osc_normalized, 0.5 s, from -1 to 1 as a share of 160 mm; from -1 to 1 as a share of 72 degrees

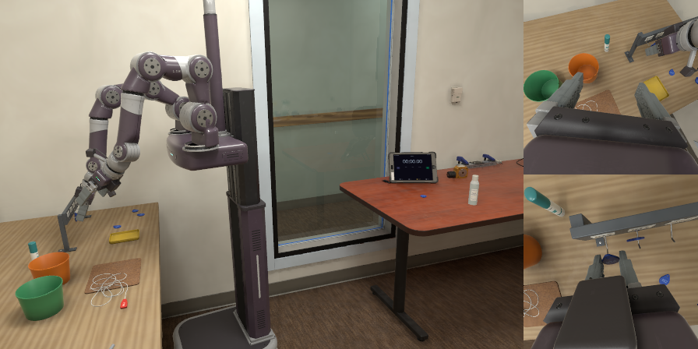R 517 -100 168, 41 -5 -91, -10 -99 1, 31. L 441 156 319, 58 -41 -70, -61 -79 -4, 94. Base. Camera 322 1496 710, -33 -90 -27, -93 36 -5

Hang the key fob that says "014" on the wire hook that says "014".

[0.047, -0.006, -0.048, -0.002, -0.002, 0.000, 0.42, 0.000, 0.000, 0.000, 0.000, 0.000, 0.000, -1.00, 0.000, 0.000, 0.000]
